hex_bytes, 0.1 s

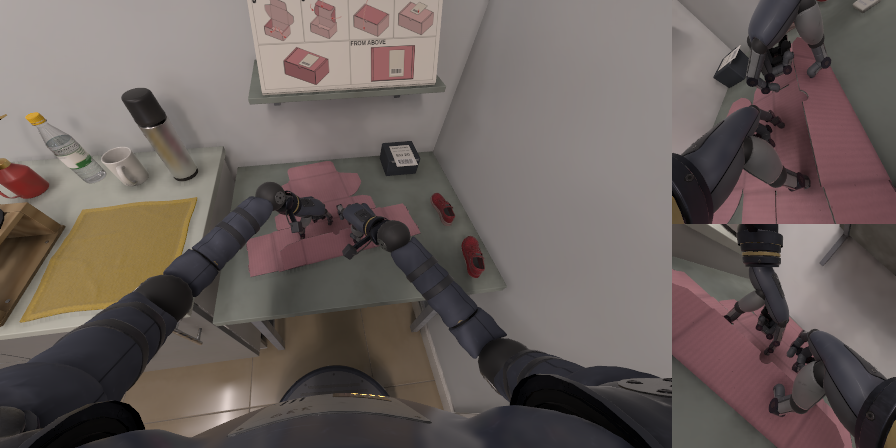R 32 621 445, -17 94 28, -49 -33 81, 30, tips 16 15 107, 16 77 108, 6 44 74, -10 40 66, -22 39 60. L -63 656 469, 1 100 1, -85 2 -52, 61, tips 23 7 124, 18 -94 126, 6 -44 70, -10 -40 63, -22 -39 57. Base. Head -3 54. Camera 672, 0 80 59, 100 0 0

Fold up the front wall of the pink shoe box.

7F281886382E7FF7FEB198008008008008008008008008008008008008008008008008008008008008008618067E37FA80681E7FB8008008008008008008067F87F1800800800800800
